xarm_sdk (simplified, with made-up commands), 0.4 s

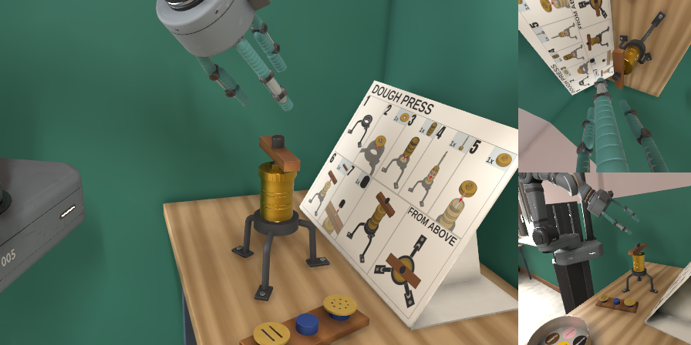R 415 229 305, 34 67 -66, -25 -62 -75, 65. Base. Camera 525 -483 438, -16 93 -34, 98 17 1
arm.set_servo_cartesian([415.3, 228.9, 304.6, -131.6, -2.7, -24.8])
arm.set_gripper_position(431)
base.move(0.0, 0.0, 0.0)

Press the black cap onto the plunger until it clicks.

arm.set_servo_cartesian([411.0, 212.4, 314.2, -142.8, -4.1, -25.3])
arm.set_gripper_position(465)
